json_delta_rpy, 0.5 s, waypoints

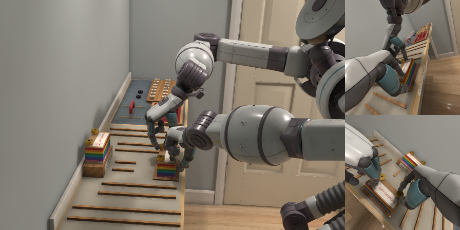R 699 134 74, -7 1 -100, 96 27 -6, 5, tips 18 41 152, 33 75 155, 9 56 78. L 641 252 67, 14 -27 -95, -55 78 -30, 17, tips 22 -32 153, 23 -84 155, 9 -54 93. Base. Camera 616 1489 681, 3 -94 -35, -100 -5 4

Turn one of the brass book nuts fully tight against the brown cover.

{"right": {"position": {"x": -1.9, "y": 4.6, "z": -1.0}, "rotation": {"roll": 0.0, "pitch": 0.0, "yaw": 0.5}, "grip": 0.05, "thumb": {"thumb_x": 0.2, "thumb_y": -1.1, "thumb_z": 0.1}, "index": {"index_x": 0.0, "index_y": 0.2, "index_z": -0.1}, "middle": {"middle_x": 0.0, "middle_y": 0.0, "middle_z": -0.1}}, "left": {"position": {"x": 1.1, "y": 0.3, "z": -3.4}, "rotation": {"roll": 0.3, "pitch": 0.2, "yaw": 0.1}, "grip": 0.15, "thumb": {"thumb_x": 0.3, "thumb_y": 0.4, "thumb_z": -0.2}, "index": {"index_x": -0.9, "index_y": -2.2, "index_z": 0.3}, "middle": {"middle_x": 0.1, "middle_y": 0.1, "middle_z": -0.4}}}
